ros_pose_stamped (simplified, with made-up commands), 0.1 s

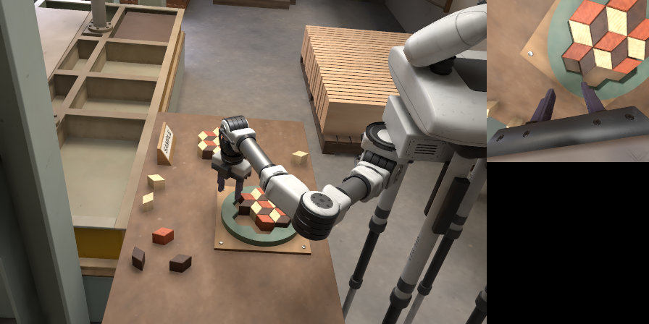R 655 -26 92, 0 1 -100, -84 54 1, 50. Base. Camera 683 1073 1020, -4 -80 -59, -100 -1 9
pose: {position: {x: 0.6548, y: -0.0263, z: 0.0924}, orientation: {x: -0.477, y: 0.879, z: 0.004, w: 0.000}}
gripper: {position: 0.0496}
base: {forward: 0.0000, left: 0.0000, turn_left: 0.000}

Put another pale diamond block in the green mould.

pose: {position: {x: 0.7117, y: -0.0267, z: 0.0914}, orientation: {x: -0.442, y: 0.897, z: 0.004, w: 0.000}}
base: {forward: 0.0000, left: -0.0001, turn_left: 0.000}
